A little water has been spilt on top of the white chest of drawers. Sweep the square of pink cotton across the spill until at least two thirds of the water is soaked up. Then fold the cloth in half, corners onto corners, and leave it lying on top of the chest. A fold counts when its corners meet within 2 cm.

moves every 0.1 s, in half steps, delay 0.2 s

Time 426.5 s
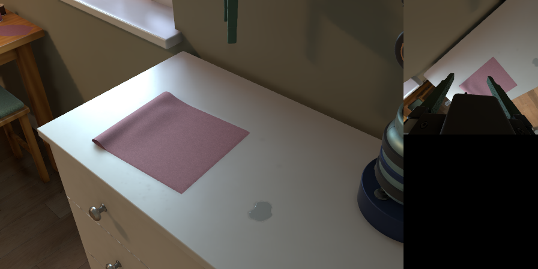C539 R506608472497600503503503400080

hold
R494504494502488500500
R483512483504470502500
R468524468508446505500
R457532457512426505500
R449538448516412507500
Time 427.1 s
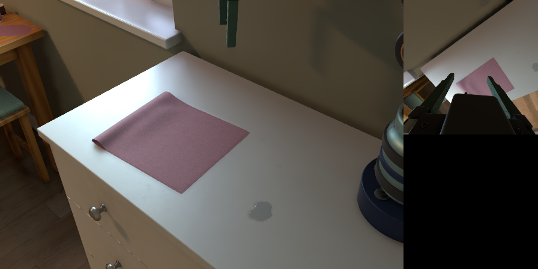C539 R503611468495600505523506403080

R446540444518406507500
R446540444520404505500
R446542444522404504500
R448542444524406504500
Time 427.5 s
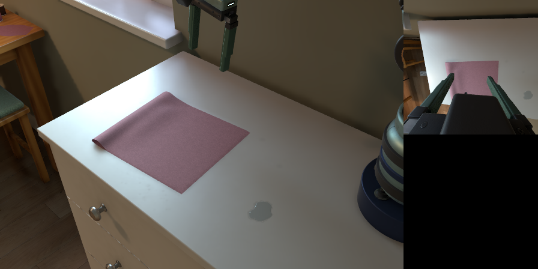C539 R492619458485598511578518440080

R450544446526404504500
R453544451530404504500
R457544455532406504500
R459544457534408502500
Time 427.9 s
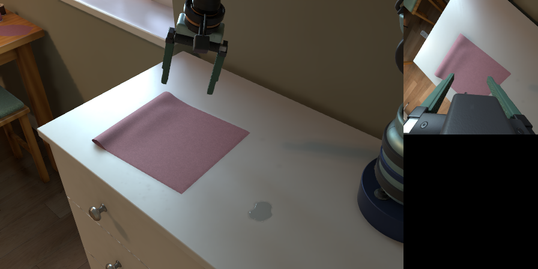C539 R482628447474595515596526507080

R463544459536408502500
R466542464538414503500
R472542468538418503500
R478536476534434500500
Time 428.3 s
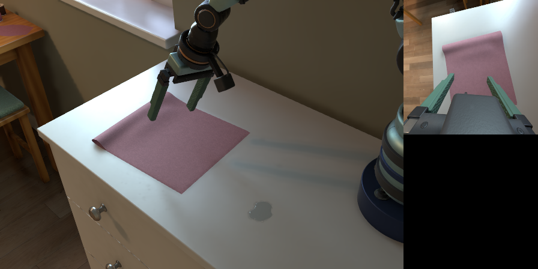C539 R474638439461590518570516570080

R485526483526450500500
R491514489516470501500
hold
hold
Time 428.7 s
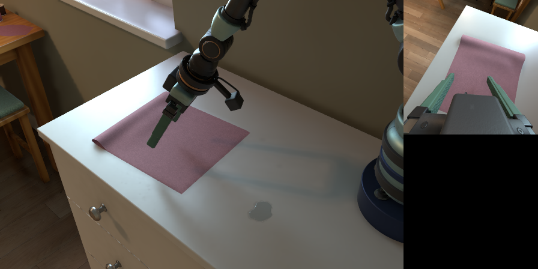C539 R470644436454587519538500592080

R500502500
R498516498500500500500
R496530496
R496536494500498500500
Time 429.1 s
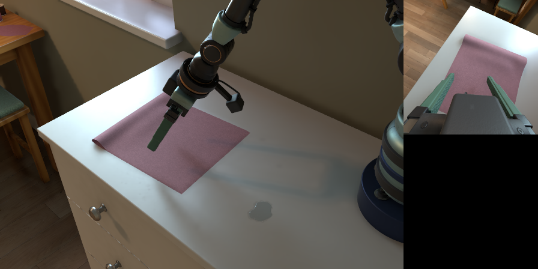C539 R470645435453587519537500593080

R496536494
R498530496
R498522498
hold
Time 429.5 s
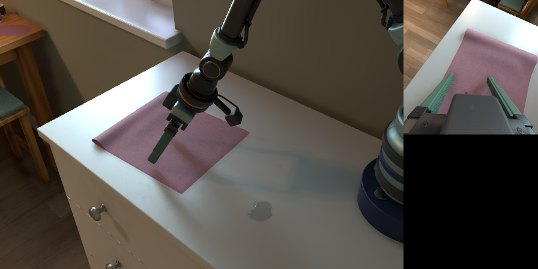C539 R470653434453587518536500593080

R502506498
hold
hold
R519508493
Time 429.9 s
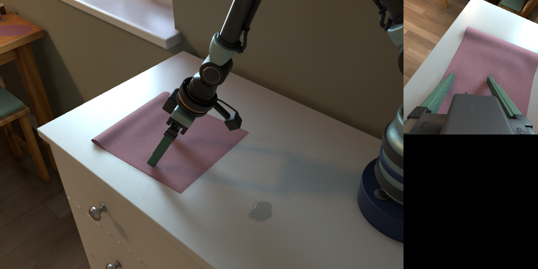C539 R469653434453586518536500593080

R539508491498500496500
R559508486497502492500
R569508485497504490500
R575508483495504488500
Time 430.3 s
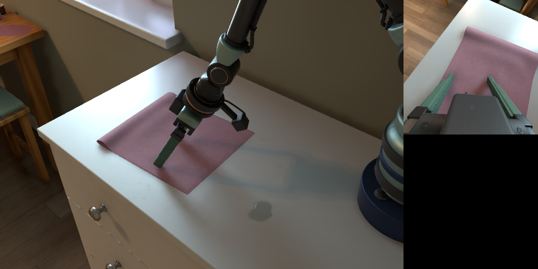C539 R475653433454587518537500593080

R577510483495504488500
R577508483495504488500
R577508483495504486500
R575510485491504481500
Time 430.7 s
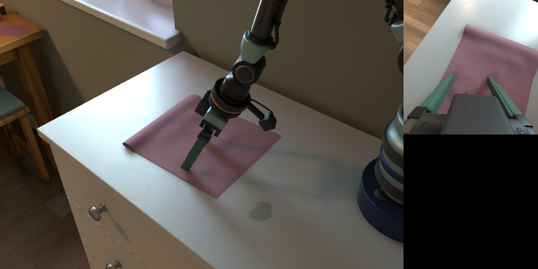C539 R490653430460590517539500592080

R577510483488504473500
R578510479486504467500
R574510475484504465500
R568510467484500465500
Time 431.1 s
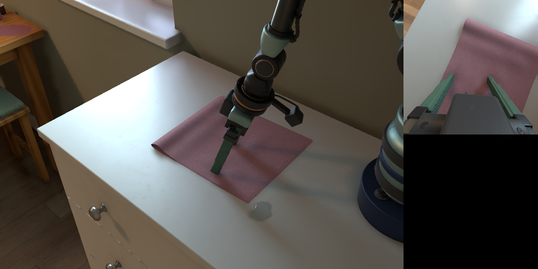C539 R504653426475596512541500591080

R559510454486492469500
R540510441490484475500
R523508431493476483500
R507508426497472490500
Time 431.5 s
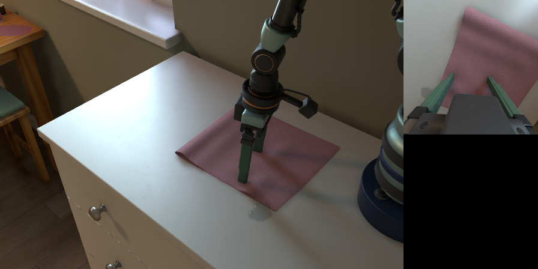C539 R515654418494600502537500593080

R499508426498470494500
R495508425498470496500
R495508425500468498500
R497508426500468500500
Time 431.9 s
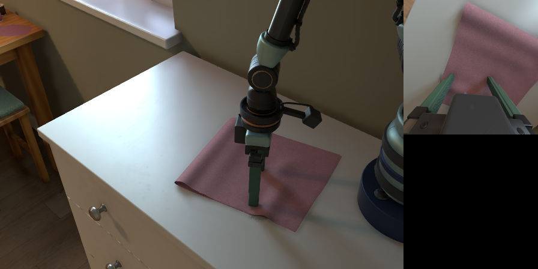C539 R514654403499600500516500599080

R499508428500470500500
R500508438500474500500
R501508452500480500500
R504508472
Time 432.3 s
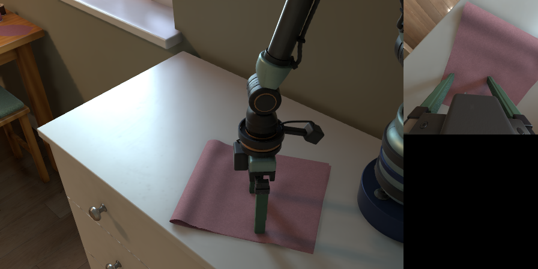C539 R513654389499600500495500600080

R503508488500496500500
hold
hold
hold
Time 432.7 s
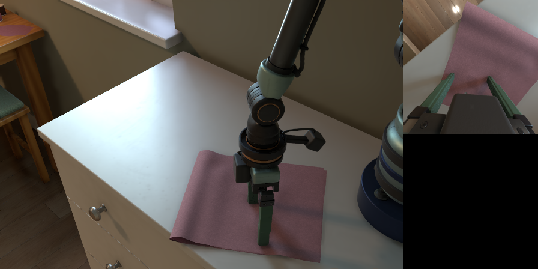C539 R513654386499600500491500600080

R504492502500502500500
R503478508500504500500
R500474528500514500500
R499478550500524500500
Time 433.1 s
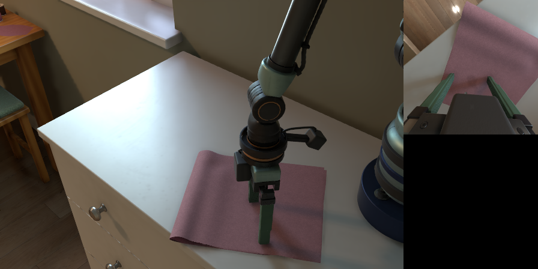C539 R514652387499600500492500600080

R499488566500530498500
R505498571500532498500
R506512563500530498500
R507524551500524500500
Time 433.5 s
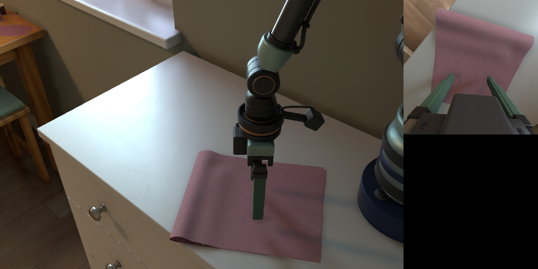C539 R514649399500600500512500599080

R504528532500514500500
R503526514500506500500
R500516504
R500508504
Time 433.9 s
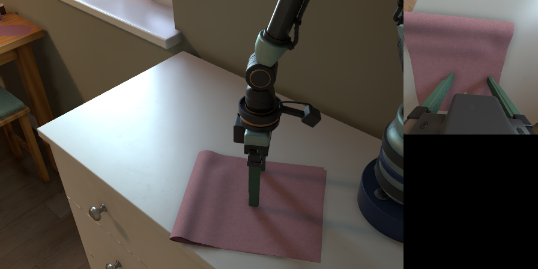C539 R515654406500600500523500597080

R503508512500504500500
R506508526500510500500
R513508541500514500500
R518508553500518500500
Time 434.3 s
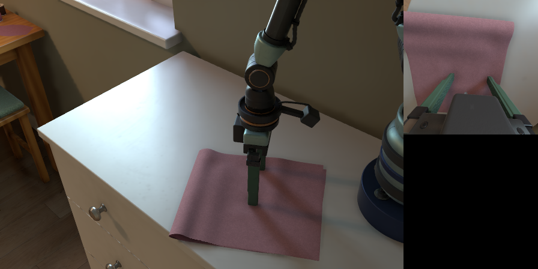C539 R515654409500600500527500596080

R524508558500520500500
R528508558500520500500
R532508558500520500500
R534508556500520500500
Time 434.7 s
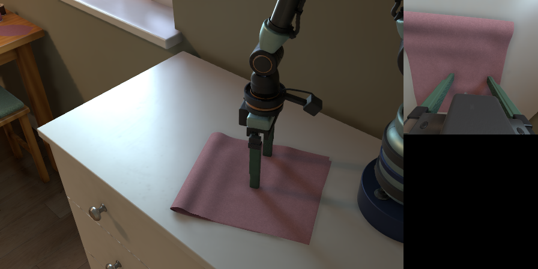C539 R519654420500600500539500592080

R536508555500520500500
R537508551500520500500
R533508542500518500500
R528508532500512500500
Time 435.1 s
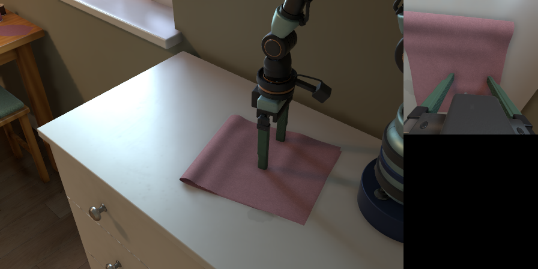C539 R526654432500600500552500585080

R517508517500508500500
R508508507
hold
hold
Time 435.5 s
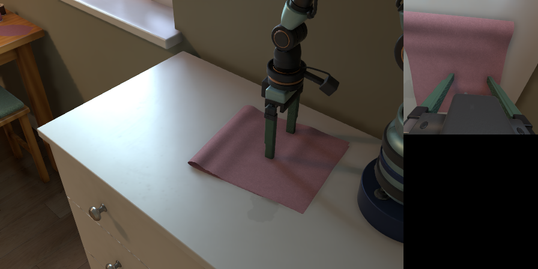C539 R530654436500600500558500582080

R498486500
R490464501500506500500
R469448508500534500500
R451448515500564500500
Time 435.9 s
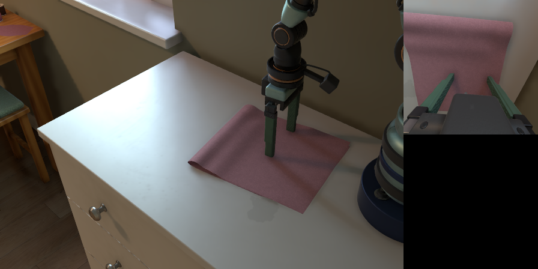C539 R529650436500600500559500581080

R441462518500586500500
R437480520500598500500
R435494520500602500500
R435502520500602500500
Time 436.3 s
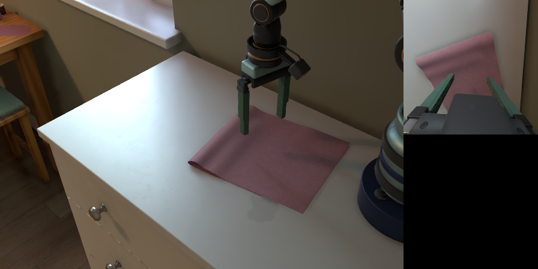C539 R517642440500600500593500536080

R437508518500600500500
R439512518500594500500
R451512515500574500500
R465508510500554502500
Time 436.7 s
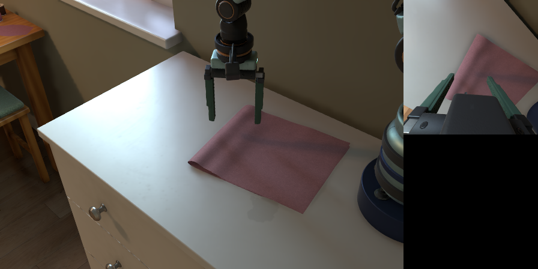C539 R504644444501600499594499466080

R482504505502528502500
hold
R498500502500502500500
R500500500500500500500
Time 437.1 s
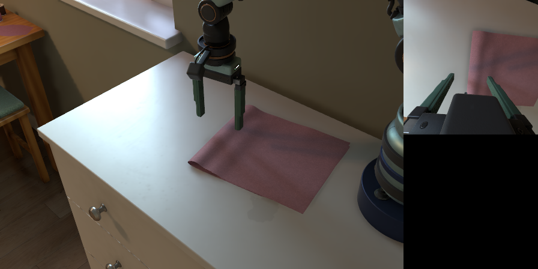C539 R499645445500600500583500444080

R500500500
R502504500500500500470
R504518502
R506532502
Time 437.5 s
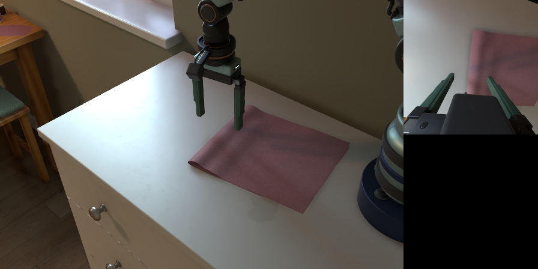C539 R499645445500600500583499444080

R506538500
R506534500
R506528500
R504518500
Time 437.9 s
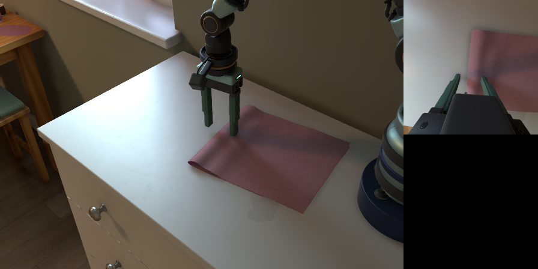C539 R500652446501600500583499444050

R502508500
hold
hold
R502506500500500500460
